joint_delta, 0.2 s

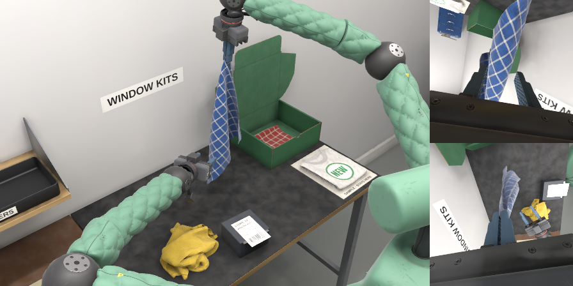R joints 122 27 -89 74 107 -107 -42, 848 -119 551, 13 0 -99, -99 -1 -13, 2. L joints 115 47 -119 116 104 -1 -3, 788 26 256, 43 -85 -29, 89 45 0, 48. Torso joints 552. Base. Camera -198 761 1223, 63 -50 -59, -63 -78 -2

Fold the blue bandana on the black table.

R500500500500500500500501 L582455392512628588424500 B500500500
